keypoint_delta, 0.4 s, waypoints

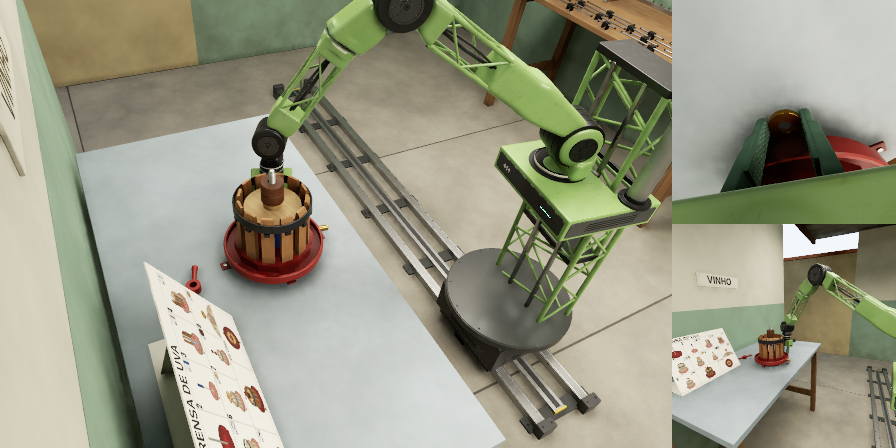R -114 1014 1062, 2 99 -13, 99 0 11, 40. Base. Camera 1819, 5 70 71, 100 -7 0

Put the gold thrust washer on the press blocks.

R497490520506499501486501499 B500500500
